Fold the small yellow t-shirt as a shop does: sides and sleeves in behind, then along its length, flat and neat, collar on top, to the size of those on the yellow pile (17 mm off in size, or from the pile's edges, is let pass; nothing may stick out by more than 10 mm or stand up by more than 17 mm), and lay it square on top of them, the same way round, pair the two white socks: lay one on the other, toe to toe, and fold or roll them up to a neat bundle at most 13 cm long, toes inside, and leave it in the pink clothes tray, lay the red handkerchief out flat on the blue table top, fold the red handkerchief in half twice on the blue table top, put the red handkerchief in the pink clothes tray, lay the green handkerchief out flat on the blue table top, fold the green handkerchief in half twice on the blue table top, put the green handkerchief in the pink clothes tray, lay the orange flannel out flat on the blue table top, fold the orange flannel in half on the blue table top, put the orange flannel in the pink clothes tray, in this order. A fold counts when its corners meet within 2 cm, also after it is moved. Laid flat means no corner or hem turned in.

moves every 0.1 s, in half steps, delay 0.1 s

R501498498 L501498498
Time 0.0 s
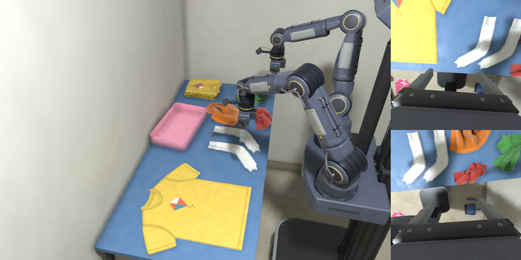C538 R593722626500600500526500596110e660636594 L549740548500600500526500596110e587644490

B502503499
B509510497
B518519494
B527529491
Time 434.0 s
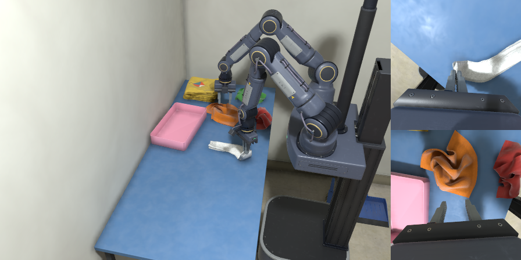C538 R535763645500600500599500489046e584646626 L553779562503600495450506586003e564645546

L477490530488482492500
L477494530488482492500
L476496532488482492500e485528514
L476496532488482492500
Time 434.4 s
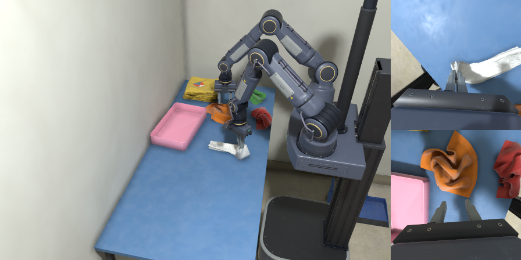C538 R535763645500600500599500489046e584646626 L548777569511599487440517578003e562649549

L477498530489480490500
L477504530491482490500
L477510530491482489500
L478514528489482488500
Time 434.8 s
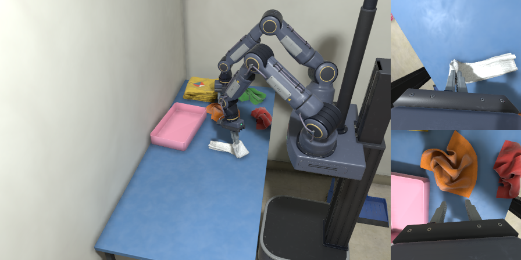C538 R535763645500600500599500489046e584646626 L542777577522596480431529566003e558657553

L478518526489484490500
L478522526489484488500
L482526523489486488500
L485532520491488489500
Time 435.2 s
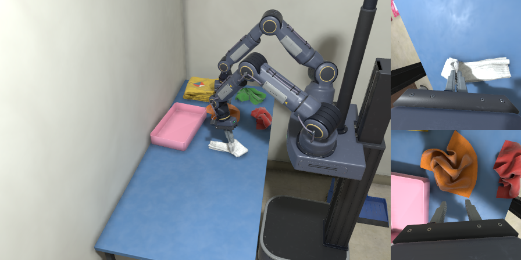C538 R535763645500600500599500489046e584646626 L538781582531592476427539556003e554670558

L489534515492490491500
L492534510496492492500
L496532507497494495500
L496528505499496497500
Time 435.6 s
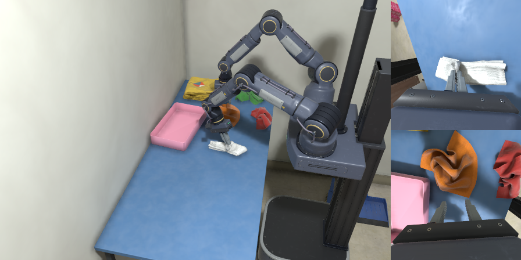C538 R535763645500600500599500489046e584646626 L536789585539588474427547549003e551682561

L499520502498496499500
L500510500
L501502498500500500500
hold
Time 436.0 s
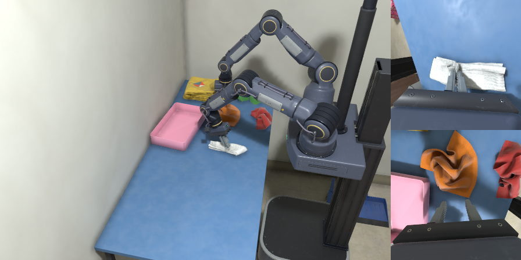C538 R535763645500600500599500489046e584646626 L535792586540588474426548547003e551686561

hold
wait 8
L497496501500500500513
L492494506500500500523
L489494507
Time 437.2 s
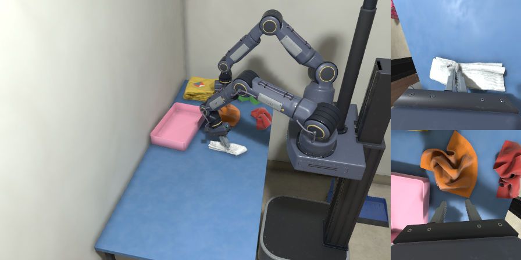C538 R535763645500600500599500489046e584646626 L534792586540588474426548548003e551686561

L490492505
hold
hold
hold
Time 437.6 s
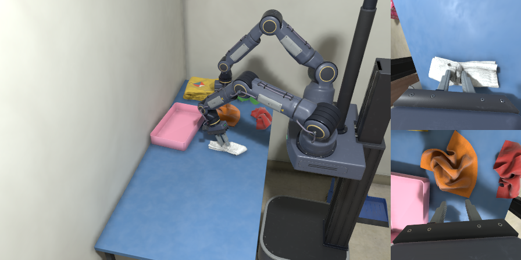C538 R535763645500600500599500489046e584646626 L533791588540588474426548548026e551687562

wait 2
L494488504501502503500
L489474509504504506504
L484460511509506511500
L485456508510510514508
